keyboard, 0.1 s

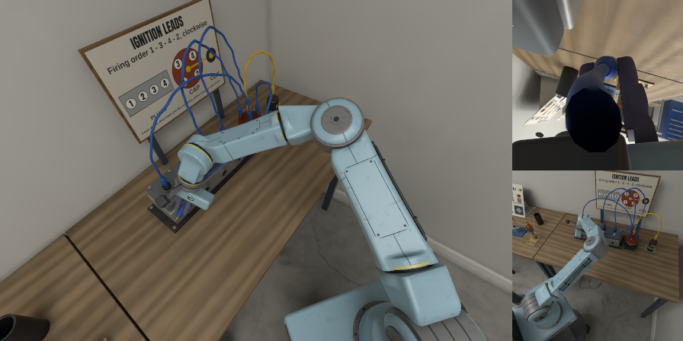R -260 587 332, -47 84 -28, 86 36 -36, 15. Base. Camera 711, -5 79 61, 100 6 0

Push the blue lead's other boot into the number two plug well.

> d4 r6 w5 i3 q3 x15
